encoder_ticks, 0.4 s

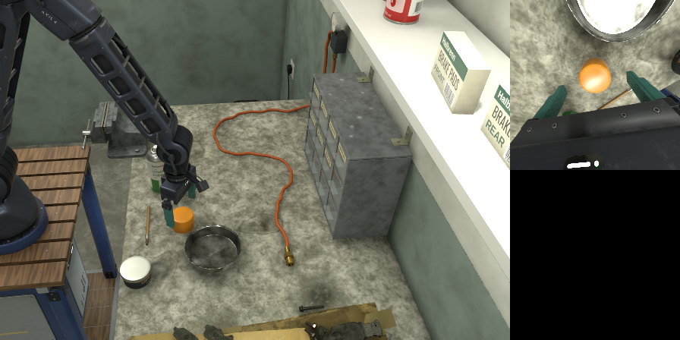R joints -3 18 -9 134 6 29 20, 620 -121 70, 0 0 -100, -50 -87 0, 110. Camera 680 -1052 1028, 11 74 -66, 99 -13 3
2008,2252,1943,3572,2113,2375,2270,110

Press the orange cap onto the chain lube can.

2009,2308,1945,3581,2147,2311,2240,79
